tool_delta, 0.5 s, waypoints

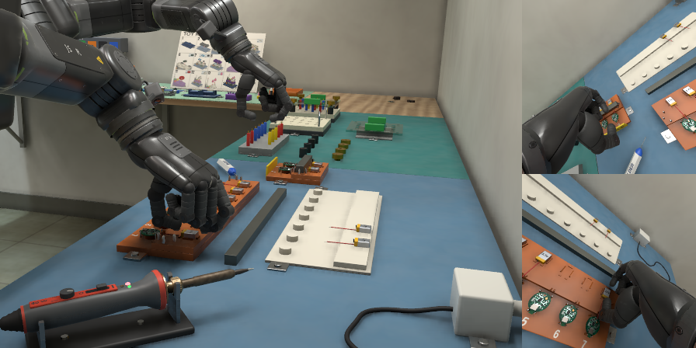R -85 263 703, 1 100 2, 96 -1 -27, 14, tips 17 27 107, 17 67 108, 6 43 73, -10 41 64, -22 39 59. L 9 175 1085, 0 100 0, -97 0 23, 13, tips 18 -27 107, 17 -67 108, 7 -44 74, -10 -40 66, -21 -39 60. Base. Camera 1066, 1 25 97, 100 -3 0

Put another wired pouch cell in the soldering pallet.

R523576477500500498500t500500500i500500500m500500500r500499502l500500500 L500500500500500500499t500499500i500500500m500500500r500500500l501499499 B500500500
